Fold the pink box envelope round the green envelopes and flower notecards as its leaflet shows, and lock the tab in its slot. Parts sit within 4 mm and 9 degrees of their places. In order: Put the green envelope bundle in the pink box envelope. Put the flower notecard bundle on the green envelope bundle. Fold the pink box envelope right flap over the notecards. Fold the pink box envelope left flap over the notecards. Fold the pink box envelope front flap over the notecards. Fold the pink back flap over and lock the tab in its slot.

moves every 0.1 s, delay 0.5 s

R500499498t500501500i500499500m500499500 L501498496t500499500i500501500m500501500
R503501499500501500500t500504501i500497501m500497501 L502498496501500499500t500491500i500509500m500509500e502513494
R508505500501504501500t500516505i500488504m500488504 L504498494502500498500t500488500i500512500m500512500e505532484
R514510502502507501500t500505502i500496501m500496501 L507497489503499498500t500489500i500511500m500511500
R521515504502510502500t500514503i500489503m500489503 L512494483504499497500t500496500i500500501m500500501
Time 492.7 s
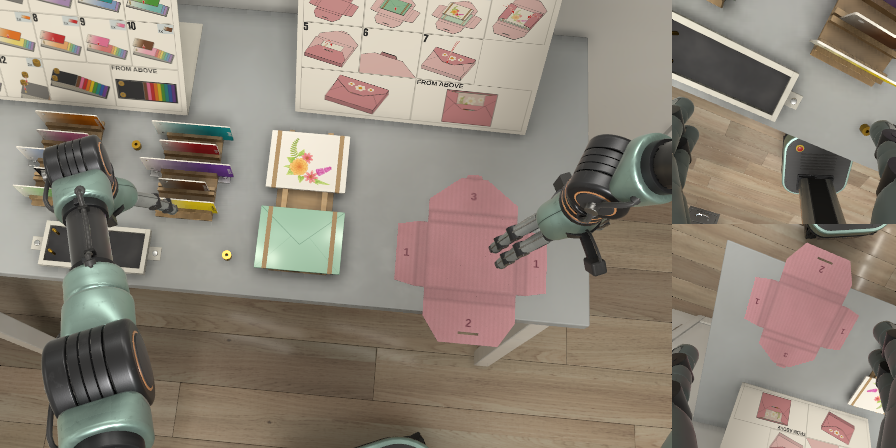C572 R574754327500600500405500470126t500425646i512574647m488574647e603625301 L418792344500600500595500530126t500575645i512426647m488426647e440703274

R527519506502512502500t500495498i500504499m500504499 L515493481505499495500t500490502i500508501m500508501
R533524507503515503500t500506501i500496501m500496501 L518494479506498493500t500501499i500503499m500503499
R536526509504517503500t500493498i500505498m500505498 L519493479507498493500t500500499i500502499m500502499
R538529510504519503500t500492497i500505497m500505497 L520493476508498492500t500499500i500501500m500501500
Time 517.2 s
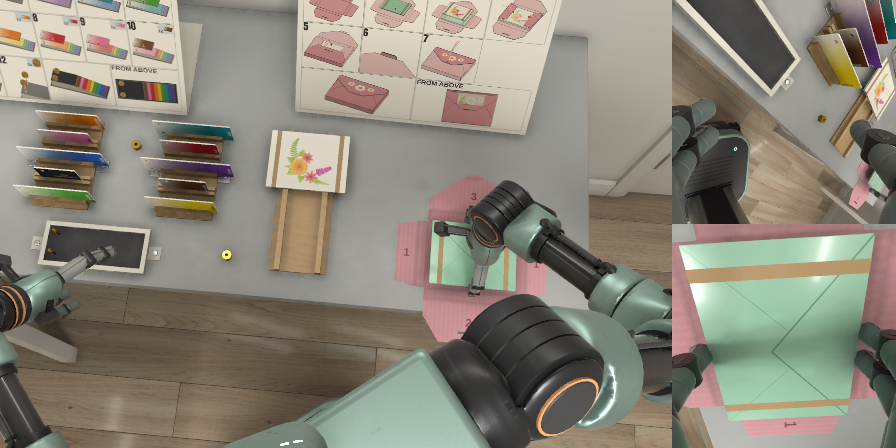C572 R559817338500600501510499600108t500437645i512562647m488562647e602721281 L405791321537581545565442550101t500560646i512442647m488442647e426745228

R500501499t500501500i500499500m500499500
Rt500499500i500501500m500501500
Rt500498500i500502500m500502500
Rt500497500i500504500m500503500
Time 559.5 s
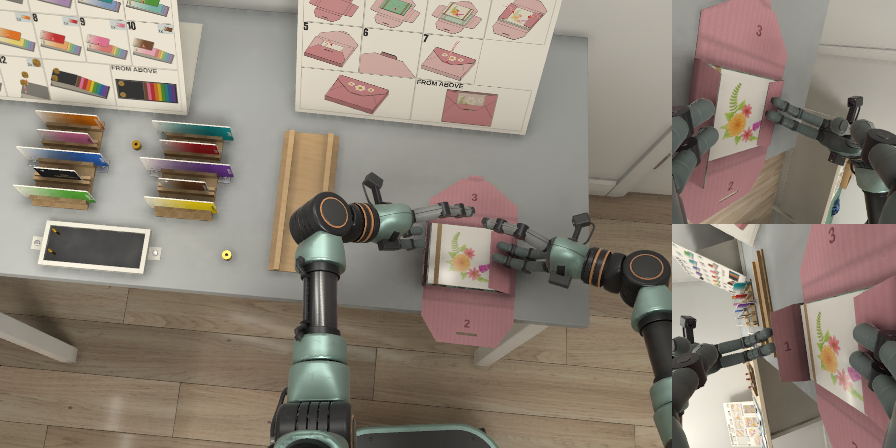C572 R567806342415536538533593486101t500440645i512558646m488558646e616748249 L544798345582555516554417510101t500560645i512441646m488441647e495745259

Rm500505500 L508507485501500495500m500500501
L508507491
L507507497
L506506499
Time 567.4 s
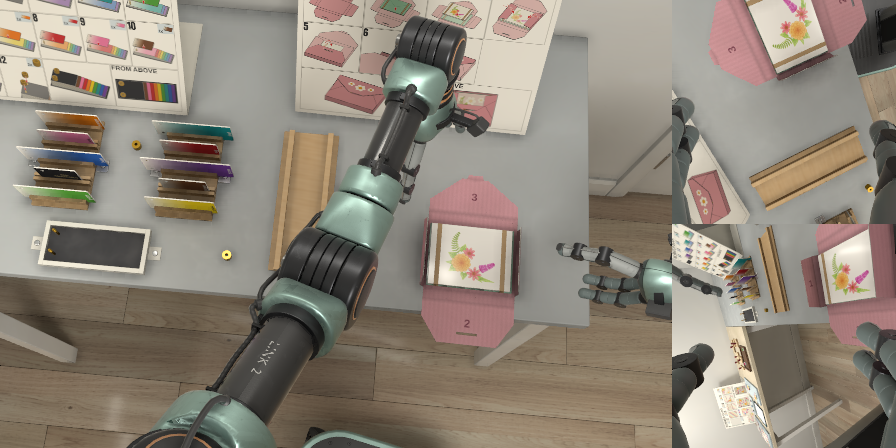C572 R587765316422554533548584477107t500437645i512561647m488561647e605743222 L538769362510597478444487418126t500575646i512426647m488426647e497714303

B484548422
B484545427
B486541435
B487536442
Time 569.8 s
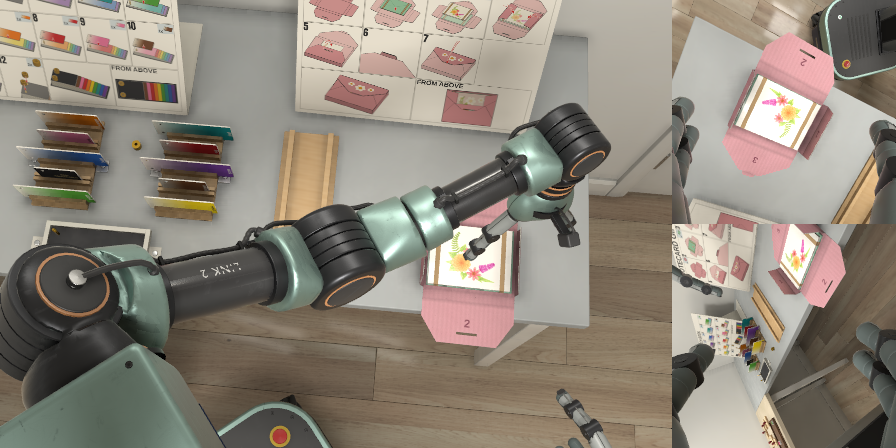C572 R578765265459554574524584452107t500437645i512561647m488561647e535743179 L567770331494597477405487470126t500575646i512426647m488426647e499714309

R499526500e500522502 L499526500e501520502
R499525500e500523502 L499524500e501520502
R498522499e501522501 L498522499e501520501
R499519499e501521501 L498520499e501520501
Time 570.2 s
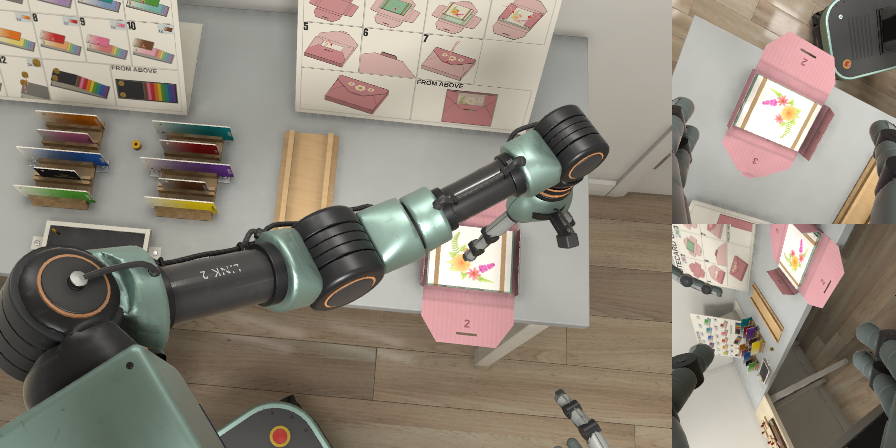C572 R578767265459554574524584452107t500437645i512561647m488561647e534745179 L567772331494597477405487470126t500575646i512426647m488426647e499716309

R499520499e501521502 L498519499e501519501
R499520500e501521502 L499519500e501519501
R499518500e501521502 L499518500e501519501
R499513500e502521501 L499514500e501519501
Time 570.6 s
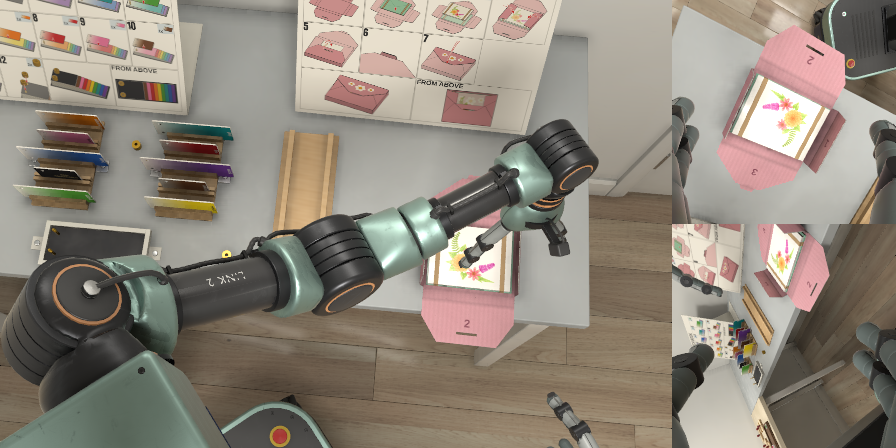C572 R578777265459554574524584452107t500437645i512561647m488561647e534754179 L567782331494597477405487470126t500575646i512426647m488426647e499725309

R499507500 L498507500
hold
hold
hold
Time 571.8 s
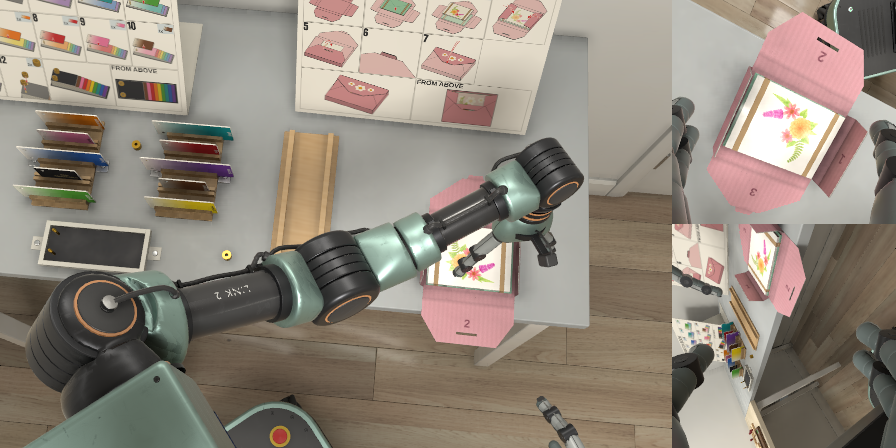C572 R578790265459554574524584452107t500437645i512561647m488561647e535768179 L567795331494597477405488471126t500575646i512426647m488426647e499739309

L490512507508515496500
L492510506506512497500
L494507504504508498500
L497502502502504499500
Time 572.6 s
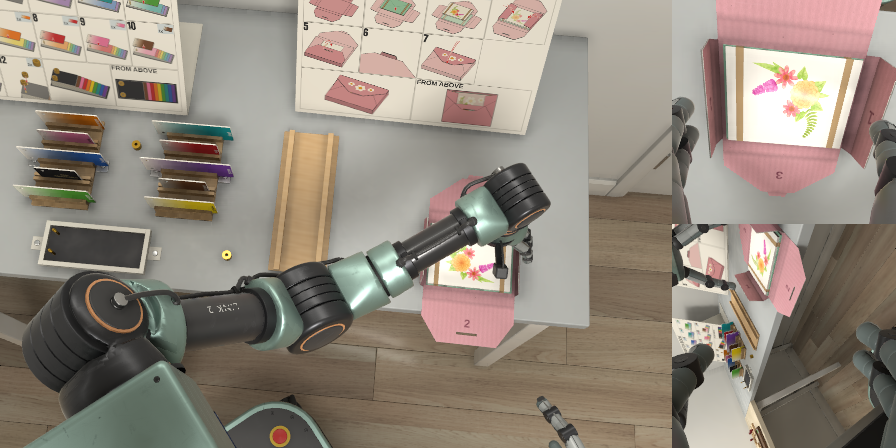C572 R578790265459554574524584452107t500437645i512561647m488561647e535768179 L560805337499600498400500508126t500575646i512426647m488426647e490752301

Lt500509495i500491496m500491496
Lt500518488i500481489m500481489
Lt500523483i500476485m500476485
Lt500518485i500480486m500480486
hold
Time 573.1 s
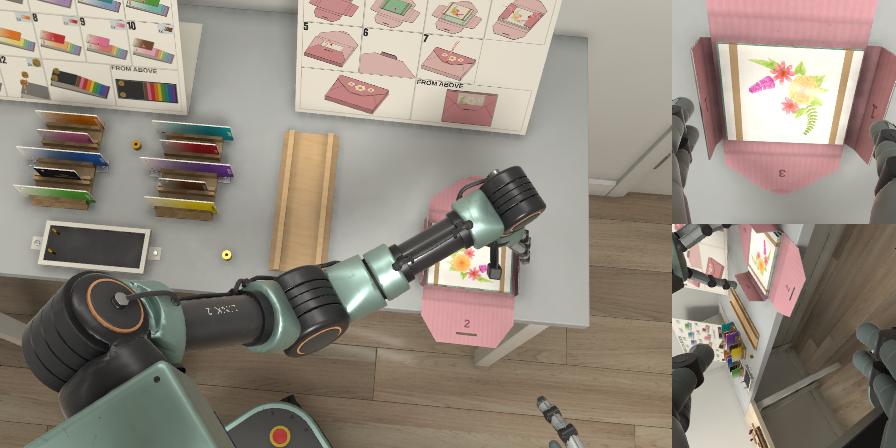C572 R578790265459554574524584452107t500437645i512561647m488561647e535768179 L560806338500600500401500511126t500575646i512426647m488426647e489753301

hold
hold
hold
L498504500
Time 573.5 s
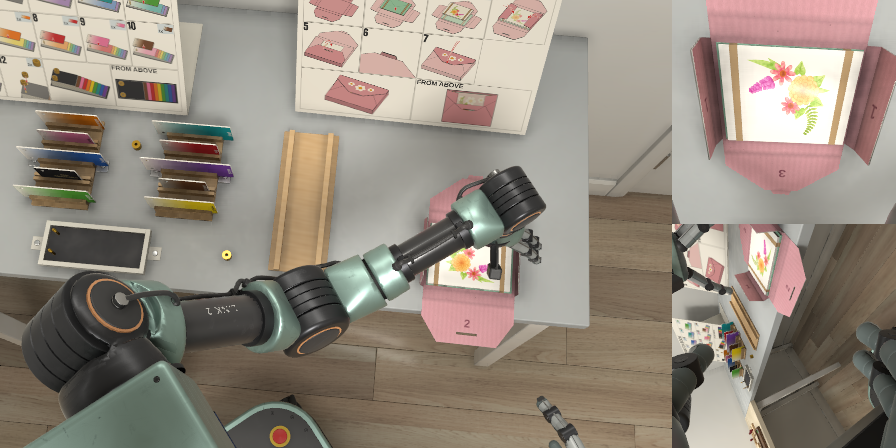C572 R578790265459554574524584452107t500437645i512561647m488561647e535768179 L560806338500600500401500511126t500595632i512405635m488405635e490753301

L498509500
L498517500
L498522500500499499500t500498502i500503502m500503502
L498524500t500496503
L498522501t500498502
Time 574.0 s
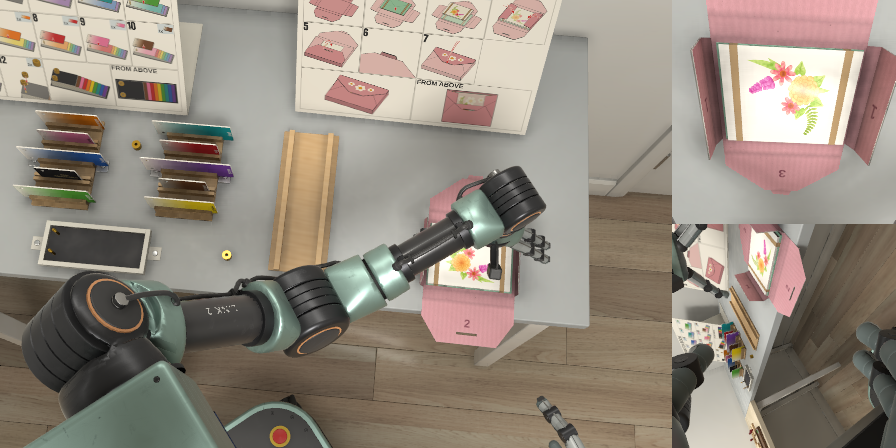C572 R578790265459554574524584452107t500437645i512561647m488561647e535768179 L560806338500600500401500511126t500602626i512398629m488398629e490753301

L499516501t500495504i500503502m500503502
L498513500t500501500i500500499m500501500
L499509499t500501499i500500499m500500499
L499506500i500499499
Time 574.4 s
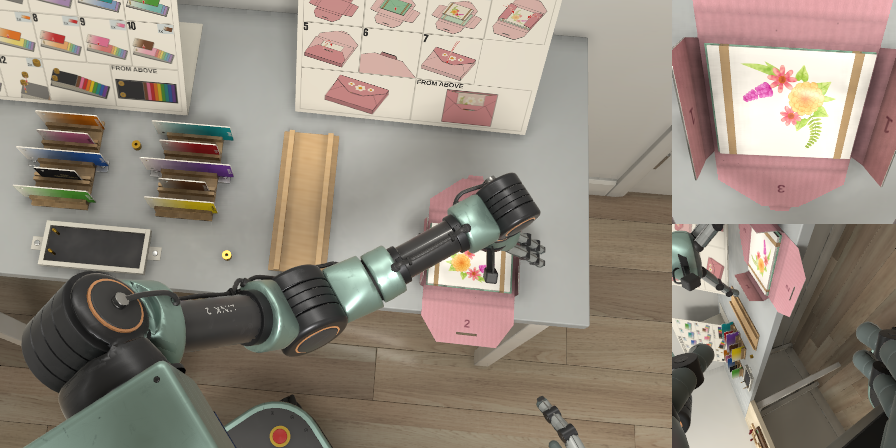C572 R578790265459554574524584452107t500437645i512561647m488561647e535768179 L560814338501600500401501510126t500601627i512399630m488399630e489753301

L499502500
hold
hold
Lt500496504i500505503m500505503
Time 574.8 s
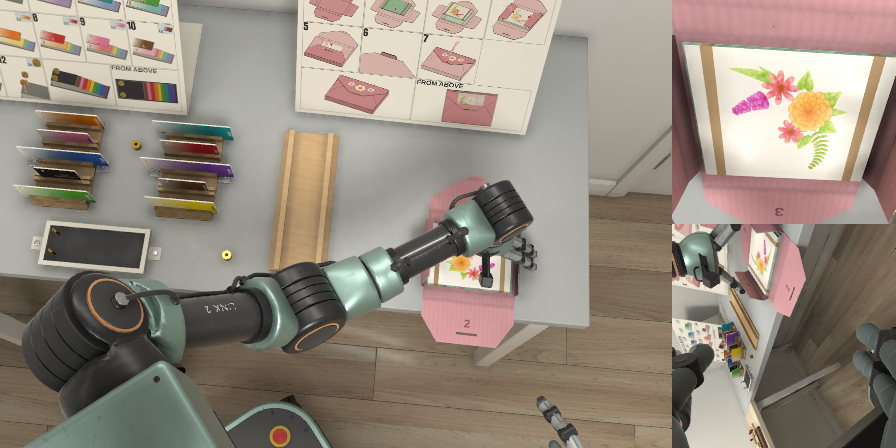C572 R578790265459554574524584452107t500437645i512561647m488561647e535768179 L560821338501600500401501510126t500598629i512402631m488402632e489753302

Lt500488510i500513509m500513509
Lt500497503i500513508
Lt500503497i500510507
Lt500494503i500506503m500505502
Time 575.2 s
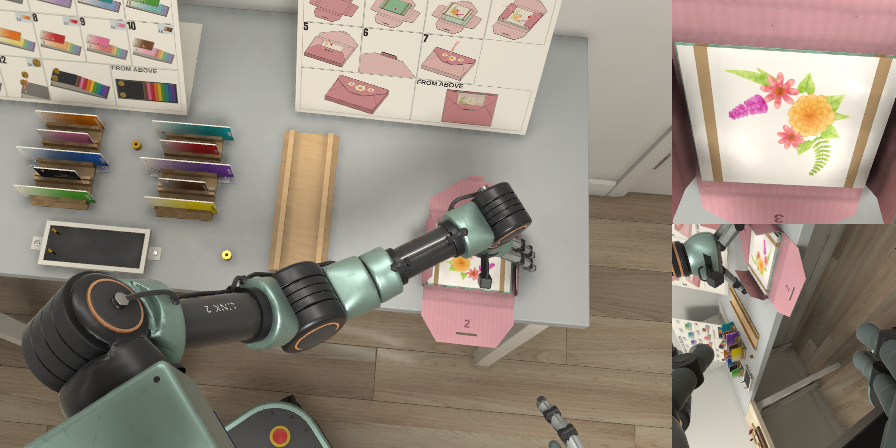C572 R578790265459554574524584452107t500437645i512561647m488561647e535768179 L560822338501600500401501510126t500599628i512401631m488403632e489753302

Lt500491506i500504502m500504502
Lt500490507i500504502m500504502
Lt500494504i500504502m500504502
Lt500495503i500505502m500506502
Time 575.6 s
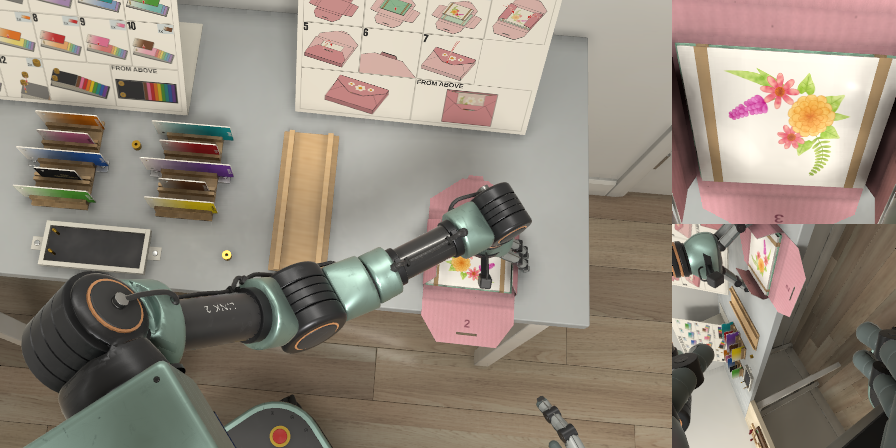C572 R578790265459554574524584452107t500437645i512561647m488561647e535768179 L560822338501600500401501510126t500593633i512413638m488414639e489753302

Lt500495503i500506503m500507503
Lt500495503i500506503
Lt500495503i500506503m500506503
L499500500500499500500t500494503m500506503
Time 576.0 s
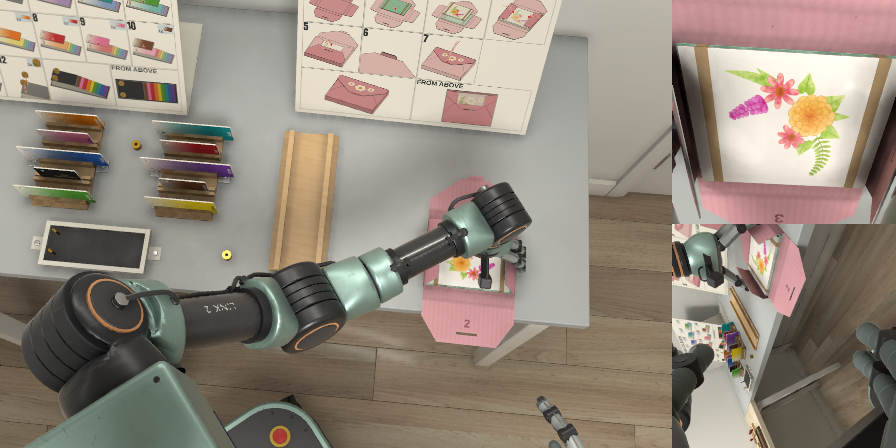C572 R578790265459554574524584452107t500437645i512561647m488561647e535768179 L560822338501600500401501510126t500587637i512417641m488417641e489753302

L499500500500497500500t500496502
L499500500500494500500t500500501i500501500m500502501
L498500499500491500500i500501501
L499500499500489500500t500498501i500502501m500503501
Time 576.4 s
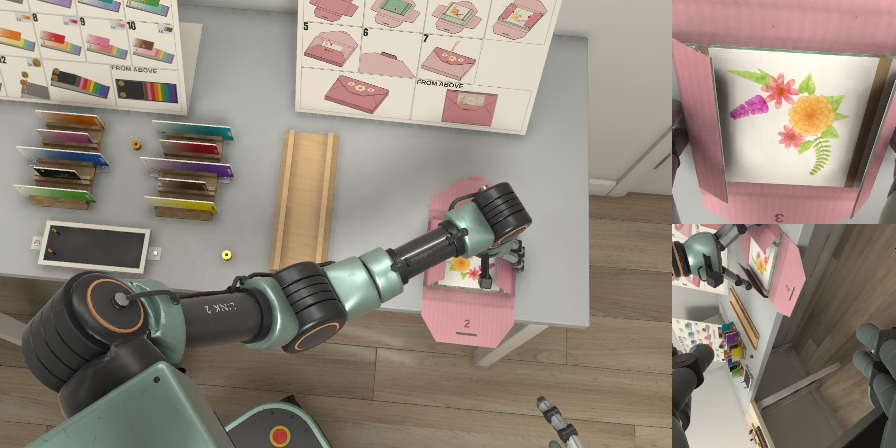C572 R578790265459554574524584452107t500437645i512561647m488561647e535768179 L560822338501600500401501510126t500584639i512421643m488421643e489753302

L499500499500488500500t500496502i500503502m500504502
L499500499500488500500t500495502i500504502
L499500499500488500500t500496502i500503502
L499500499500488500500t500497502i500502501m500503502
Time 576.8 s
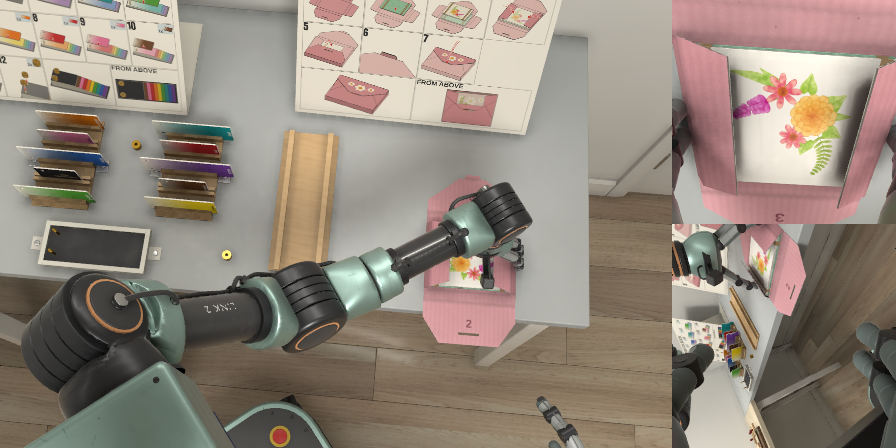C572 R578790265459554574524584452107t500437645i512561647m488561647e535768179 L560821338501600500400501505126t500585640i512422644m488422644e489753302

L498500500500489500500t500498501i500501500m500502501
L498500500500491500500t500499501m500501501
L498501500500493500500i500500501
Lt500499500i500500501m500501500
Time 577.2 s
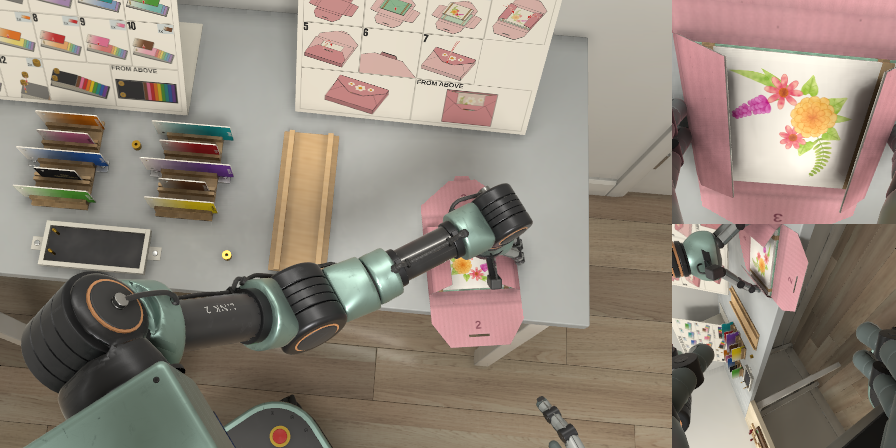C572 R578790265459554574524584452107t500437645i512561647m488561647e535768179 L560821338501600500401501489126t500584640i512423644m488422644e489753302

Lt500499500i500501500m500501500
Lt500501499i500499499m500499499
Lt500503498i500498498m500498498
Lt500504498i500496498m500497498
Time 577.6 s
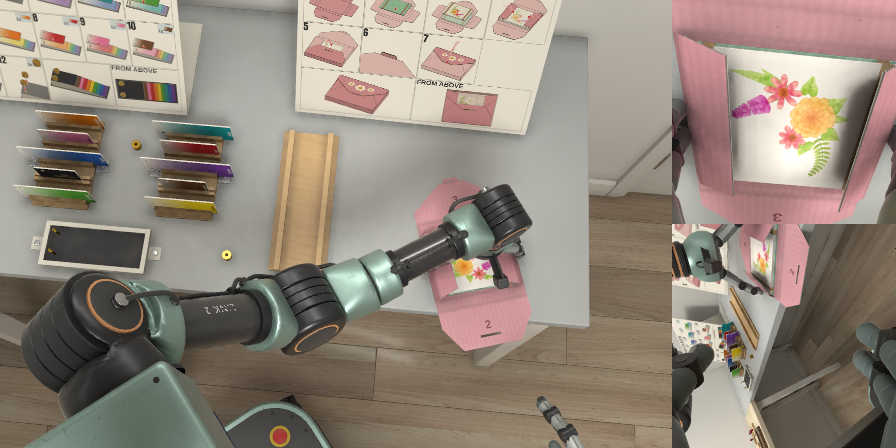C572 R578790265459554574524584452107t500437645i512561647m488561647e535768179 L560821338501600500403501476126t500585640i512422644m488422644e489753302

Lt500509493i500488491m500489492
Lt500513489i500483489m500482488
Lt500510490i500487491m500485490
Lt500504496m500493496
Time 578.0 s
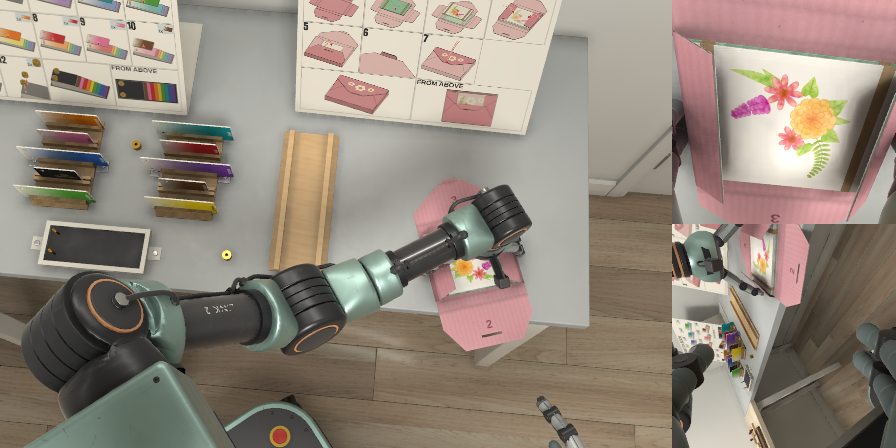C572 R578790265459554574524584452107t500437645i512561647m488561647e535768179 L560822338501600500404501474126t500586639i512420643m488419643e488753301

L499498500t500502498i500496497m500496498
L499495500t500502498i500494496m500495497
L499490499
L499483499
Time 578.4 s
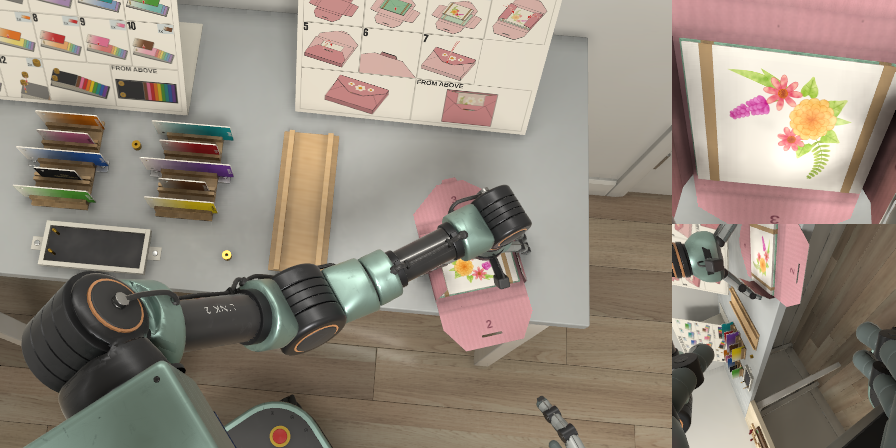C572 R578790265459554574524584452107t500437645i512561647m488561647e535768179 L560822338501600500404501473126t500598630i512406634m488406634e488753301

L499476500
L499472500
L499471500
L499477499
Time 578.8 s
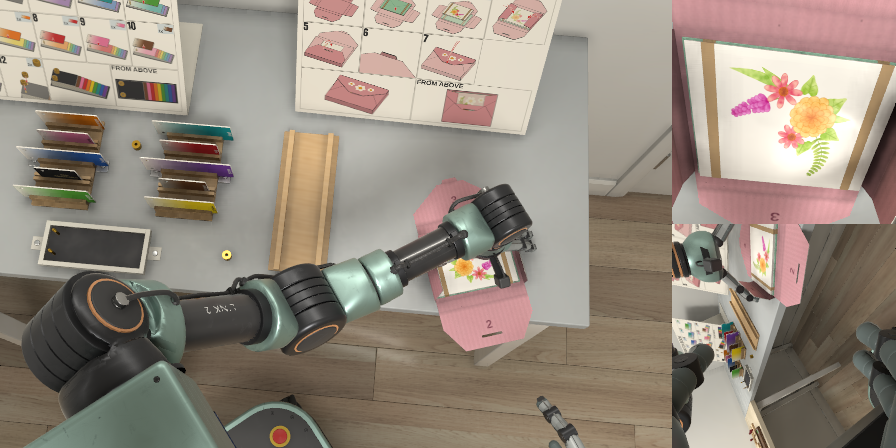C572 R578790265459554574524584452107t500437645i512561647m488561647e535768179 L560821338501600500404501473126t500601626i512400630m488399629e488753302

L499482500
L499490499
hold
hold
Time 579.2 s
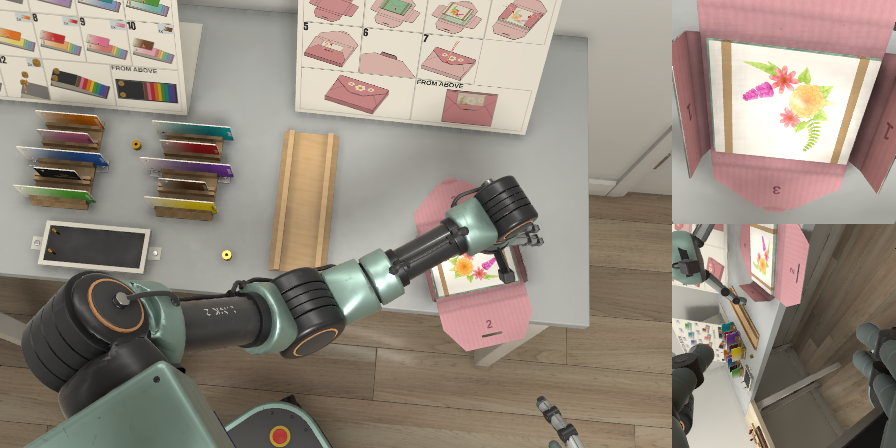C572 R578790265459554574524584452107t500437645i512561647m488561647e535768179 L560812338501600500404501473126t500601626i512398629m488398629e488754300

hold
Lt500500501i500500501m500501500
Lt500495505i500506505m500506505
Lt500486513i500516512m500516512
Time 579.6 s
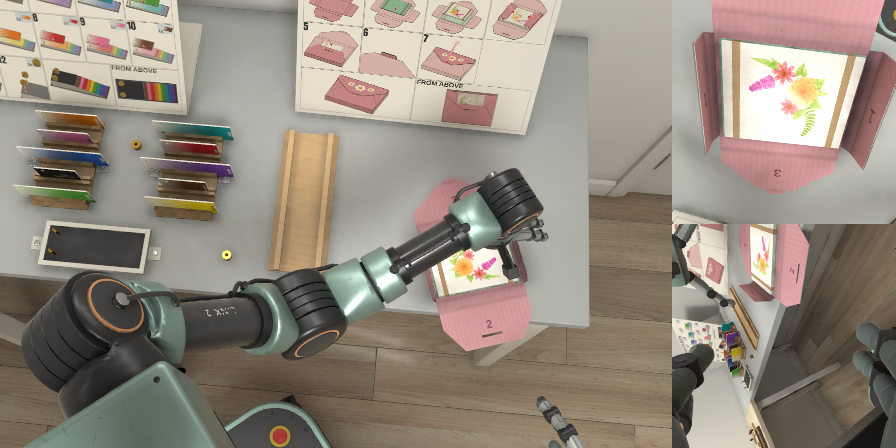C572 R578790265459554574524584452107t500437645i512561647m488561647e535768179 L560806337501600500404501473126t500601626i512398629m488398629e489754300

Lt500478516i500524515m500523515
Lt500479514i500522512m500522513
Li500514507
hold
hold
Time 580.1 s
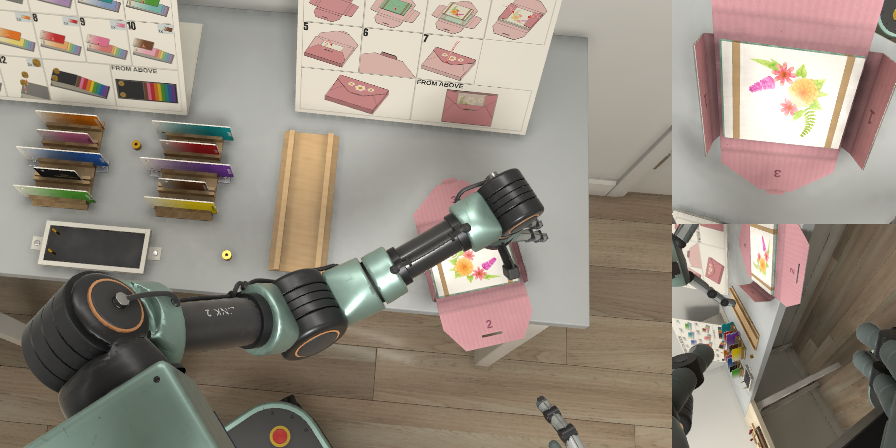C572 R578790265459554574524584452107t500437645i512561647m488561647e535768179 L560806337501600500404501473126t500599629i512401632m488401631e489753300

hold
R498497501500499500500 L500496500498500499500
R498495502500498500500 L501491501495500498500
R498492504501496500500 L503485502491500497500
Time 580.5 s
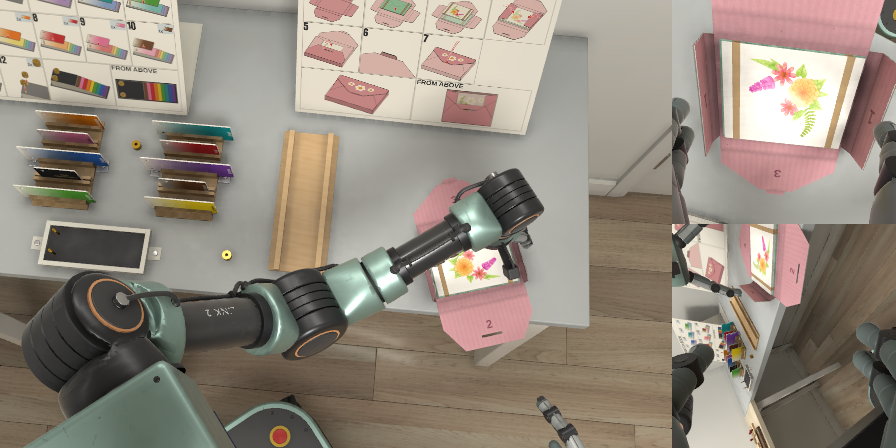C572 R578790265459554574524584452107t500437645i512561647m488561647e535768179 L560806337501600500404501473126t500577645i512424646m488424646e489753300

R497490505501494500500 L504481501488500495500
R497489506501493500500 L506478501486499494500
R497488507501492500500 L506476501485499493500
R497488507501492500500 L506476501485500494500
R497488506500493500500 L505478501486500494500
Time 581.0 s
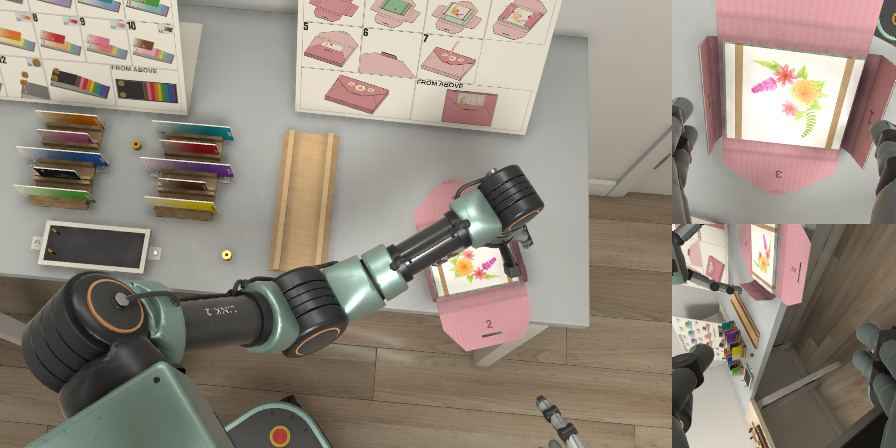C572 R578789265458554573525584452107t500437645i512561647m488561647e535768180 L561804337502600497404502473126t500575645i512426646m488425647e489753301

R498491504500495500500 L504482500489500495500
R498494503500497500500 L502488500492500497500
L500494499
L499496499499500499500
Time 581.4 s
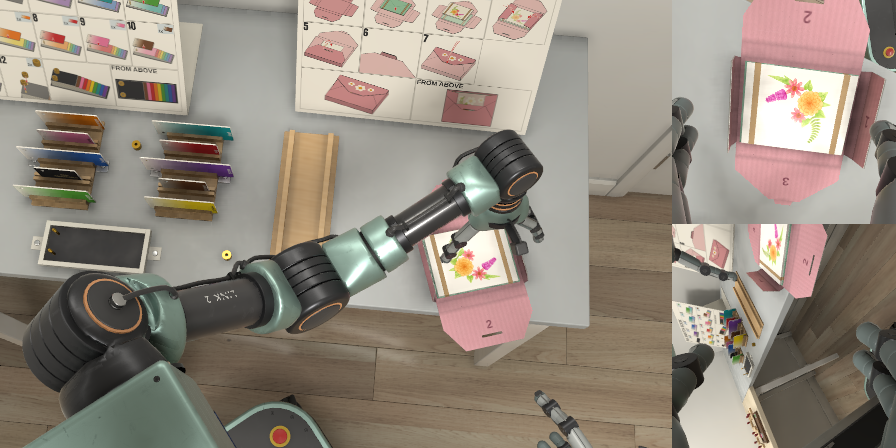C572 R577785267451552570529585456107t500437645i512561647m488561647e538766185 L563796337510597479404504472126t500575645i512426646m488425647e489750309

R499499499
hold
hold
hold
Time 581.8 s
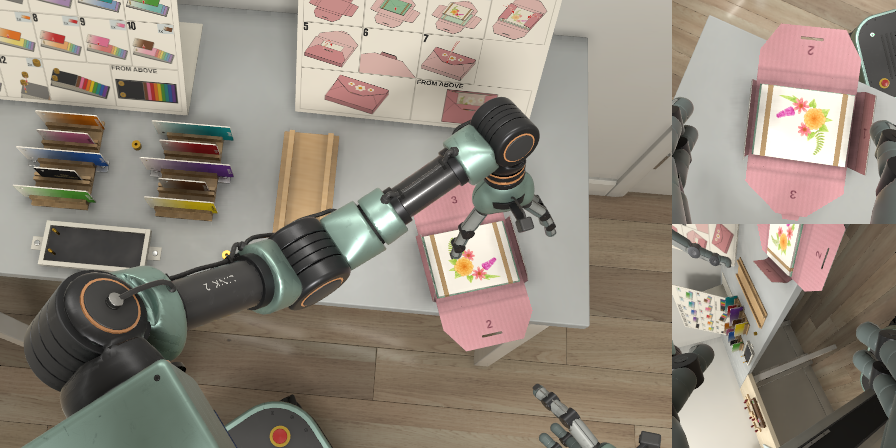C572 R576782269446552566532585459107t500437645i512561647m488561647e541765189 L566789337516592464404505472126t500575645i512426646m488425647e489746316

B502504500
L499499500 B507514498
B514528496
B520541495
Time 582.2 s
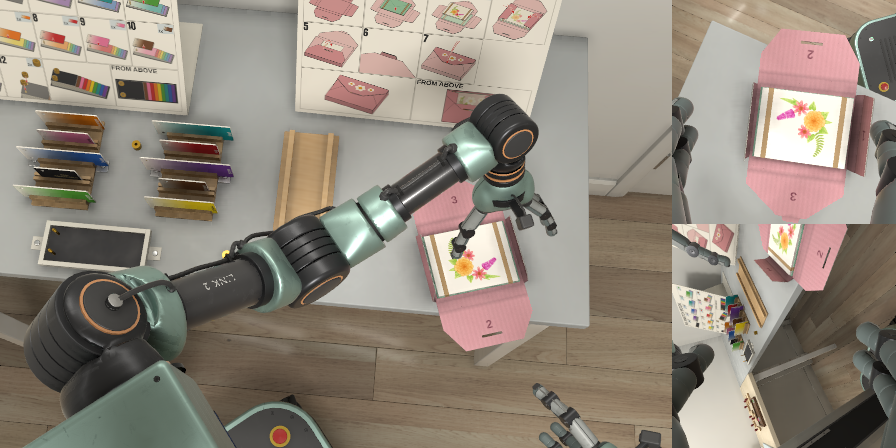C572 R576782269446552566532585459107t500437645i512561647m488561647e541765189 L566788337517591463404506472126t500575645i512426646m488425647e489746316

B524549494
B526551494
B524546494
B518536495
B511524497
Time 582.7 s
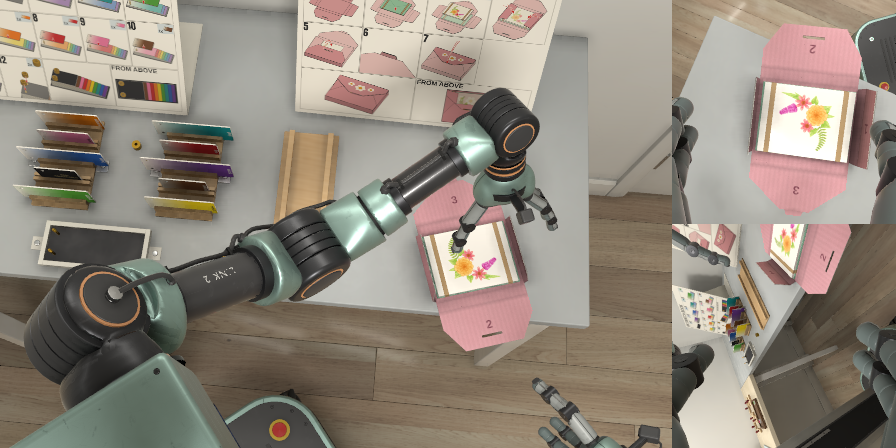C572 R576782273446552567532586459107t500437645i512561647m488561647e540765195 L566788341516592464404506472126t500575645i512426646m488425647e489746322

hold
hold
hold
hold
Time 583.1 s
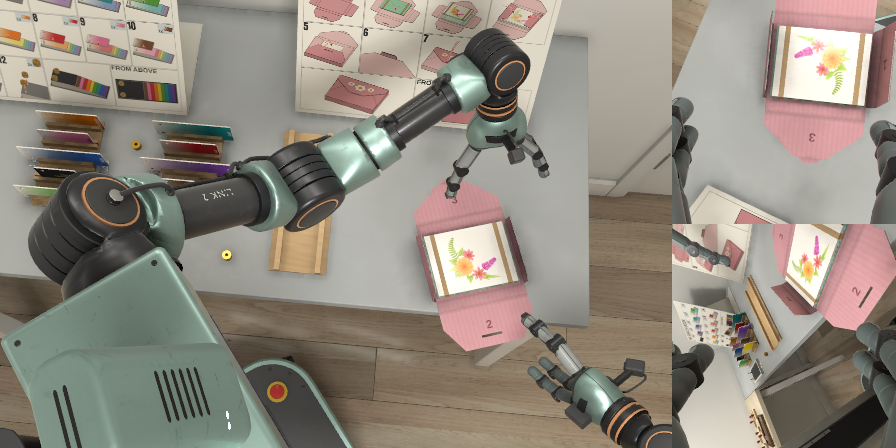C572 R574782296447552567531585458107t500437645i512561647m488561647e537765215 L565789364516591462404506473126t500575645i512426646m488425647e488746343

hold
hold
hold
hold
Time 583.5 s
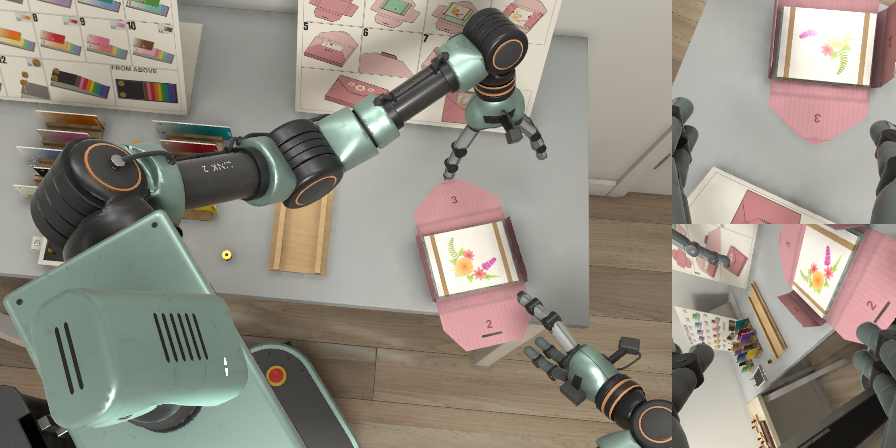C572 R573782301448552567531585458107t500437645i512561647m488561647e535765221 L564788369516591463404506474126t500575645i512426646m488425647e487746349

hold
hold
R499502500500499500500 L497502495498500499500
R499505501500498500500 L494507490495500498500
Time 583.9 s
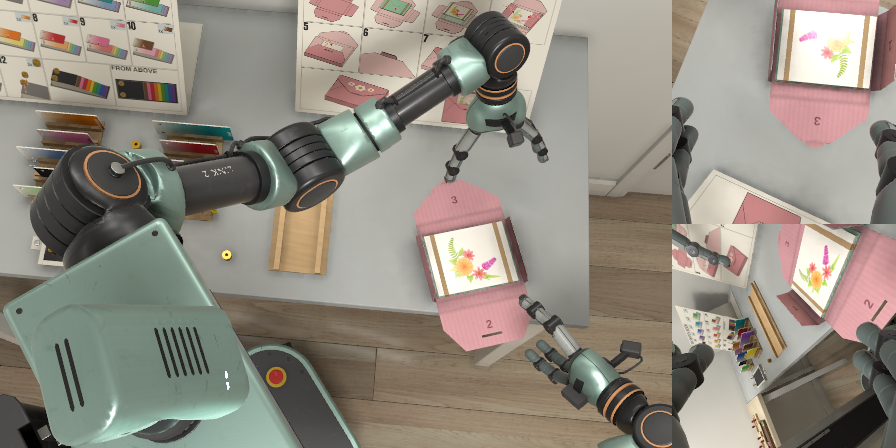C572 R573782301448552567531585458107t500437645i512561647m488561647e536765221 L565789369516591463404506474126t500575645i512426646m488425647e488746349

R498509501501496500500 L489513482491500496500
R498512500501494500500 L485517475488500495500
R498514500501493500500 L482521470486500494500
R498515500501493500500 L482523468485500494500
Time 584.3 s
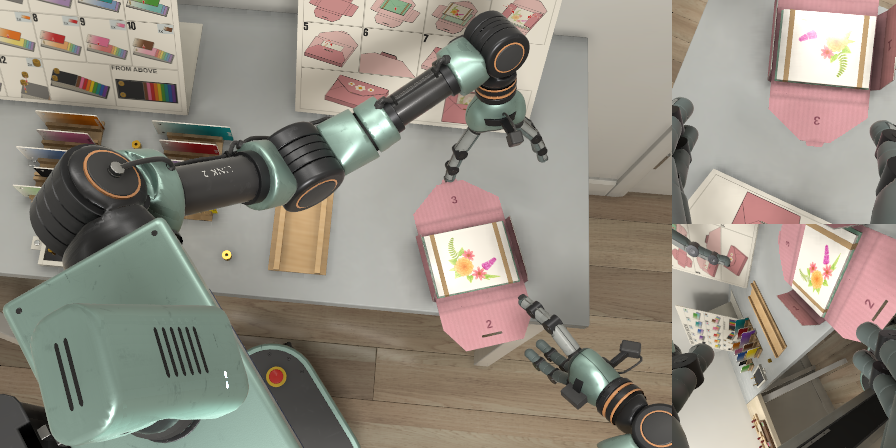C572 R573782300448552568531585458107t500437645i512561647m488561647e536765221 L564788368516592463404506474126t500575645i512426646m488425647e488746349

R498516500501493500500 L483523469485500494500
R499514500501494500500 L485520472486500494500
R499511500500495500500 L488515478489500495500
R499507500500497500500 L491509485493500497500
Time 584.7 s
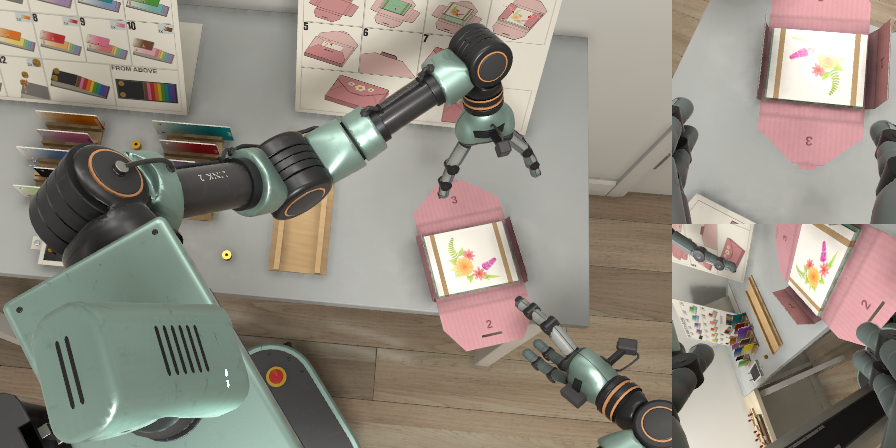C572 R573785301444551565533586461107t500437645i512561647m488561647e536765223 L561793362520586453404508473126t500575645i512426646m488425647e482752347

R499503500 L495504492496500499500
hold
hold
hold
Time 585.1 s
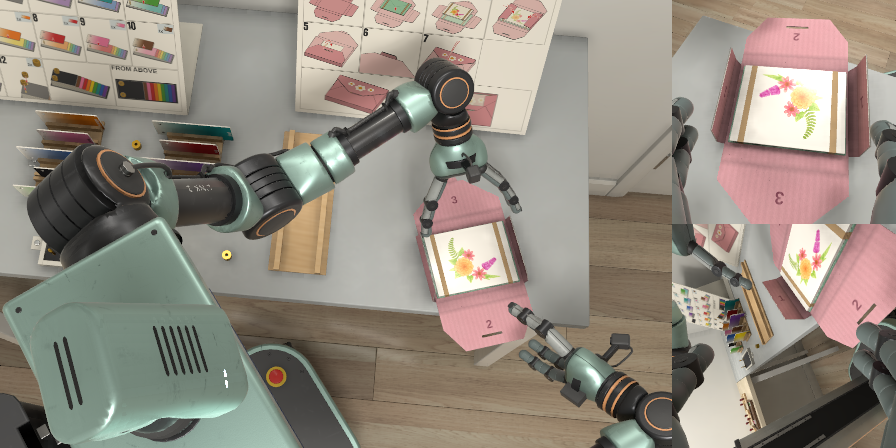C572 R572792301438550560536587465107t500437645i512561647m488561647e538763227 L555802349527573437405510471126t500575645i512426646m488425647e472761343

R498503499 L498504500500500499500
R498508499 L498508500501501497500
R498515500 L499511499502501495500
R498520500 L502510500502500493500
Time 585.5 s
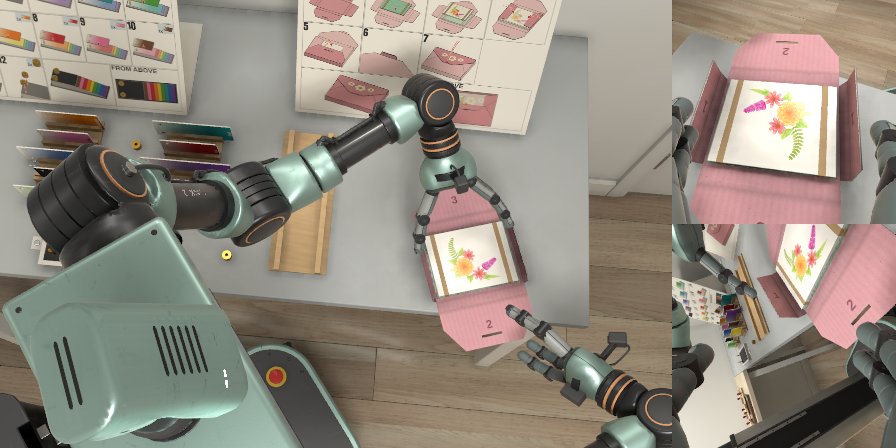C572 R572794301436550559537587466107t500437645i512561647m488561647e539762229 L553805345528567432405510471126t500575645i512426646m488425647e469763341

R498523499 L506507501502500493500
R498523499 L510503502502500495500
R498522500 L512502502501500497500
R499519501 L512502502500500499500
R499516501 L509505502499500504500
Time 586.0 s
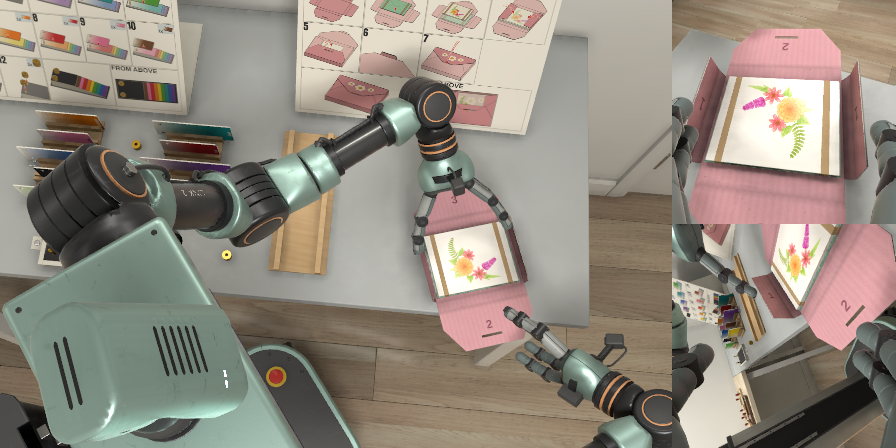C572 R572798301436550559537587466107t500437645i512561647m488561647e539762229 L553808345530567432405514472126t500575645i512426646m488425647e468763341

R499514502499500499500 L506507502498500508500
R498510505 L501509500497500509500
R497505509 L497510499498500508500
R496502511 L495509499499500506500t500499500
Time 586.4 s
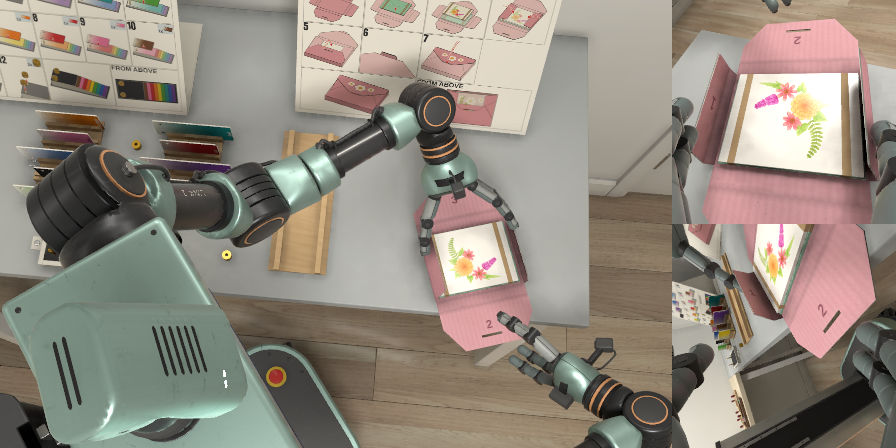C572 R571807301436549559536587467107t500437645i512561647m488561647e539762231 L557810346535566434406522472126t500576645i512426646m488425647e469763341

R496500511 L495507499499500503500
R497499509 L496505499
R498499506 L497504499t500499501m500501500
R498499503 L498503499
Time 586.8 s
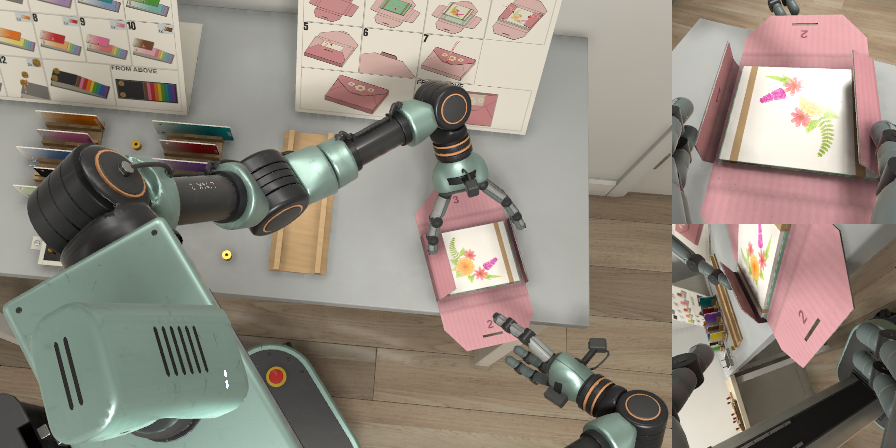C572 R571814302436550558537587466107t500437645i512561647m488561647e541760233 L559813346529567432405513472126t500576645i512426646m488425647e476758344

hold
hold
Lm500502501
hold
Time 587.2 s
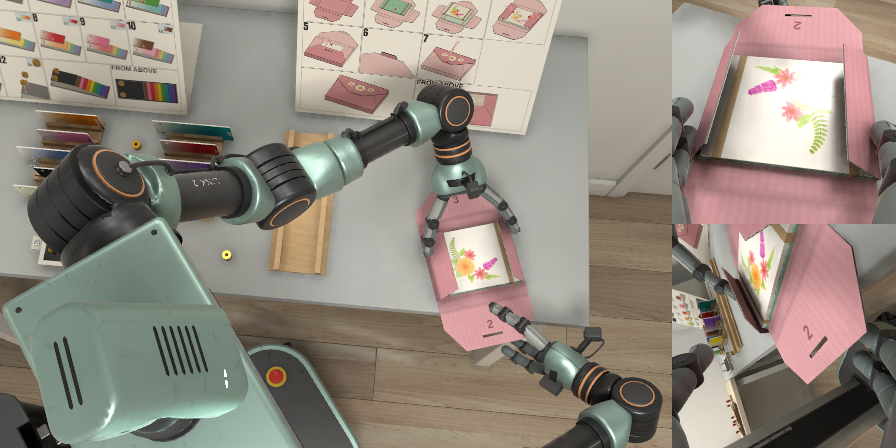C572 R570814306436550558537586466107t500437645i512561647m488561647e541759236 L558817346525567430404507472126t500575645i512426646m488425646e478756346

hold
R500498499
hold
R499498499
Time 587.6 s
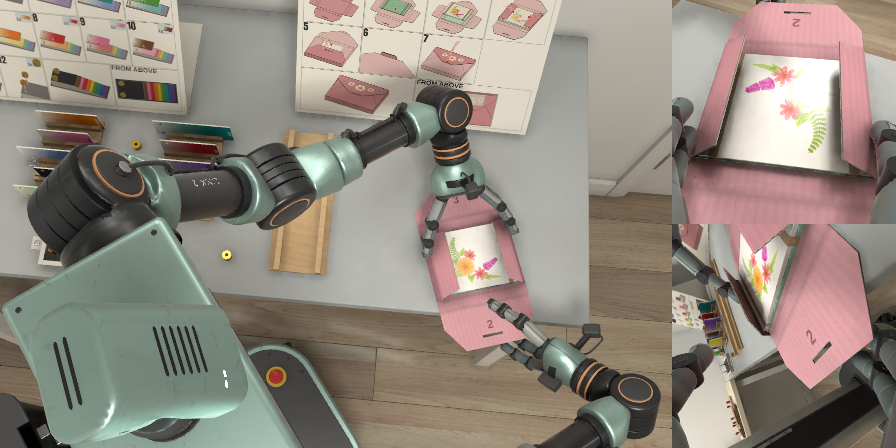C572 R570815307436550558537586466107t500437645i512561647m488561647e541759237 L558817346525567430404507472126t500576645i512426646m488425646e478756346

hold
Lt500498501
hold
R500497500
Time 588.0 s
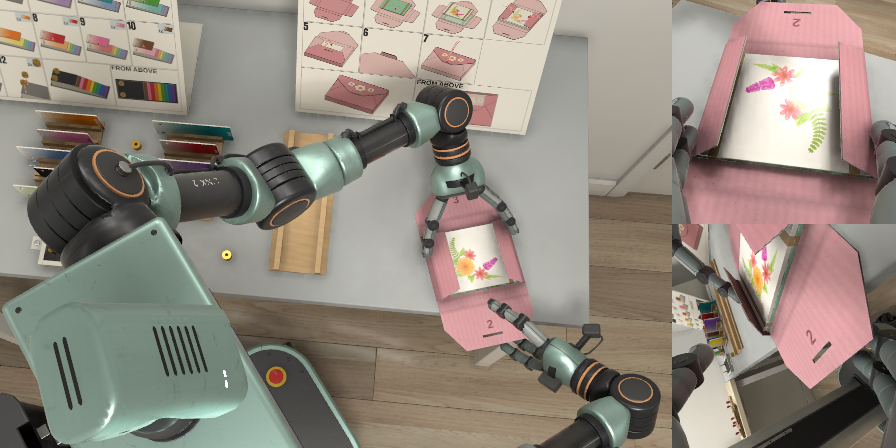C572 R570814307436550558537586466107t500437645i512561647m488561647e541759237 L558817346525567430404507472126t500575646i512426646m488426646e478756346

R500492501 Lt500498500m500502501
R499487502
R498483502
R498480503
